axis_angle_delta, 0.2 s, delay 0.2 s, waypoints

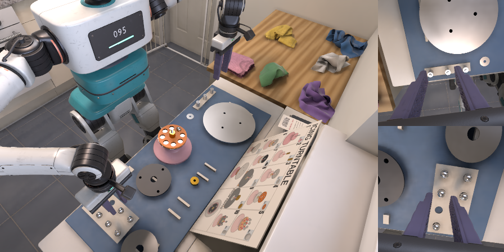R 445 -322 73, 0 0 -100, 5 -100 0, 32. L 380 269 186, 0 0 -100, 6 -100 0, 50. Base. Camera 735 -376 746, -38 49 -78, 76 65 4

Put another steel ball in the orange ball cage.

right position: 0.1 0.0 -2.5; rotation: -0.60 0.77 0.21 0.4
base: 0.0 0.0 0.0
